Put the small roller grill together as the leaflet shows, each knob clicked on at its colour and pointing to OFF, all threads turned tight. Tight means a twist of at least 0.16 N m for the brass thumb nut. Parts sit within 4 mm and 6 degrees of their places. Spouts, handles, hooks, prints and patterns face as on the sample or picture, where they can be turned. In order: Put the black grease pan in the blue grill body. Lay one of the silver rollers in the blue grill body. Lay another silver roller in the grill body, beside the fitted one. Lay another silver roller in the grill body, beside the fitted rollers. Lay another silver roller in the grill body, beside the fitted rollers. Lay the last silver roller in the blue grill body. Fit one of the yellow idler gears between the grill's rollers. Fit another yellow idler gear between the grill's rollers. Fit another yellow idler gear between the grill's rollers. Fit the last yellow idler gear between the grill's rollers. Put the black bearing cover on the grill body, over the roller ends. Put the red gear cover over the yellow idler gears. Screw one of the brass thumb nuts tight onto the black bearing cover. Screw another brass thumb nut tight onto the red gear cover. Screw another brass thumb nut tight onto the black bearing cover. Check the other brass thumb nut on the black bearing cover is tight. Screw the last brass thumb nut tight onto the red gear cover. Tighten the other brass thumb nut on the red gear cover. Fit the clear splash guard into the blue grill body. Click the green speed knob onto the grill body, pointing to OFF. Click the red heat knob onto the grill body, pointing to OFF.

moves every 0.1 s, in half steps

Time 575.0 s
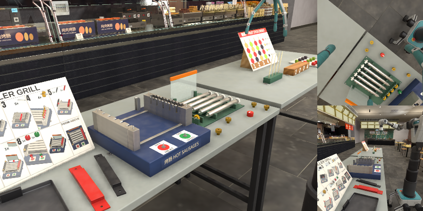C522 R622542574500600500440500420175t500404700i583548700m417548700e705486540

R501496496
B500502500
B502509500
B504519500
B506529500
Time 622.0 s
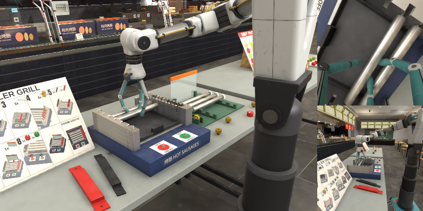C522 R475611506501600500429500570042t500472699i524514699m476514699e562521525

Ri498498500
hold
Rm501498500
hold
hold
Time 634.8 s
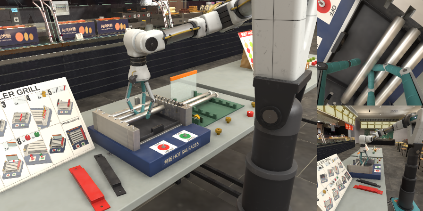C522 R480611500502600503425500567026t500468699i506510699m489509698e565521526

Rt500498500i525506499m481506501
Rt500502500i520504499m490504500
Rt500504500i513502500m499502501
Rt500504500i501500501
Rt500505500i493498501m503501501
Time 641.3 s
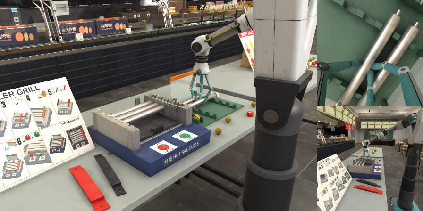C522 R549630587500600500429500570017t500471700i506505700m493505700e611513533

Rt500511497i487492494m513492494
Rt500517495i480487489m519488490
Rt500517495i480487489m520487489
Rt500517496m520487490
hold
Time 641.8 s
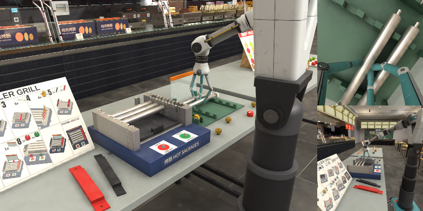C522 R549630587500600500429500570012t500474699i504504699m496504699e611513533

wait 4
R503494496
hold
hold
hold
R501492496
R501478496
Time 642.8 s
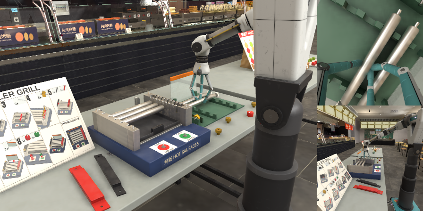C522 R549629587500600500429500570012t500474699i504504699m496504699e611512533

R501456496
R499424494
R494396487
R479376465
R464368441
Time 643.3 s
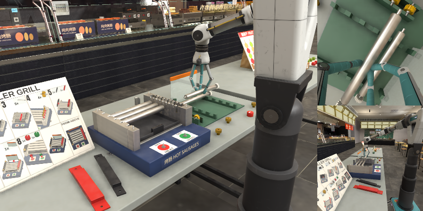C522 R547614584499600500429499570012t500474699i504504699m496504699e617507533

R445378414
R432394394e508470503
R422416378e491482505
R415434369e477492507
R410452360e467502508
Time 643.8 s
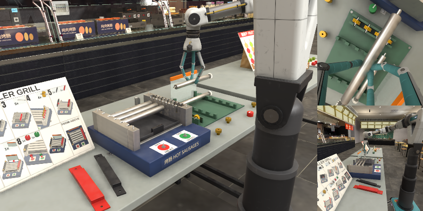C522 R533596563500600501429499570012t500474699i504504699m496504699e619501534

R408462358e452506510
R409472356
R409478356
R407484354
R407488356
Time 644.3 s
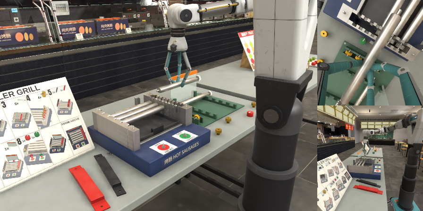C522 R515591536500600501429499570012t500474699i504504699m496504699e608504535

R407492356e407526501
R407494354e397522498
R407498356
R407502356
R412510365
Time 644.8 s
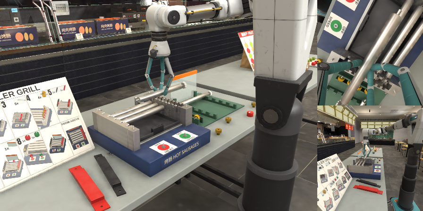C522 R497591509500600500429500570012t500474699i504504699m496504699e586509535

R422518376
R442526407
R464532439
R482526467
Re492504497
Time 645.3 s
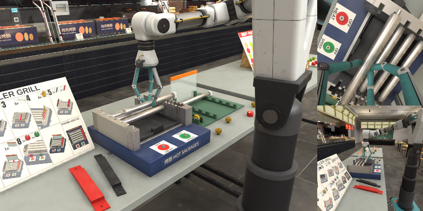C522 R487597494500600500429500570012t500474699i504504699m496504699e571516530

hold
hold
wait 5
R500498498
hold
hold
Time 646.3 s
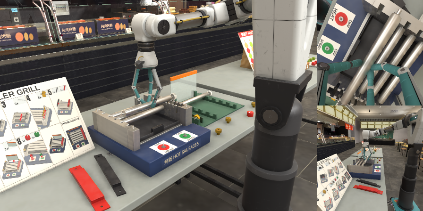C522 R487597494500600500429500570012t500474699i504504699m496504699e571515530

R498508498
R496518497502500498500
R496530497
R498536498
R500540498
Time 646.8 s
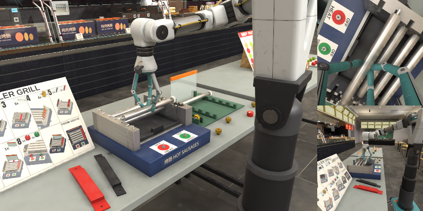C522 R486602494500600501429500570012t500474699i504504699m496504699e570517529

R501544496
R501546496
R501544496
R501532496
hold
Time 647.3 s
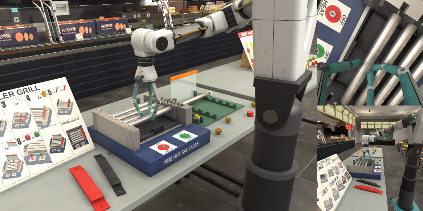C522 R486611494500600501429500570012t500474699i504504699m496504699e570522528

hold
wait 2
R503498496m519488490
R507498493t500512497i490493494m510493494
R509498491t500505499i507502499m494502499
R510498489t500500501i518509501m482509501
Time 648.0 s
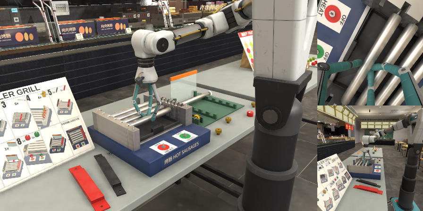C522 R487611494500600501429499570014t500475699i505506698m495506698e570522527

R508498489t500498501i520508501m480508501
Ri519507501m481507501
Ri512504500m489504500
Ri502501500m499501500
Ri498500500
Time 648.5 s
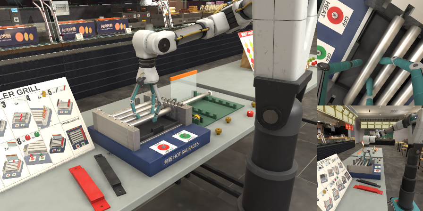C522 R488611493500600501429500570047t500473700i528514699m473514699e570522527

Ri496500500m504499500
R500494498t500498500i498501500m501501500
R500472498
R502448500m499501500e505472511
R508426513e514458518
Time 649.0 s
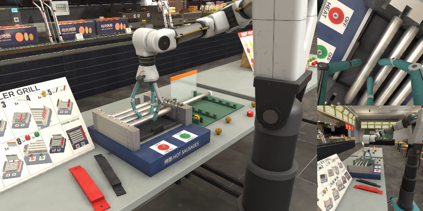C522 R488608493500600501429499570045t500471700i524515699m475515699e571521528

R520420533i501500500
R539428570
R555442600
R568462624
R576478638
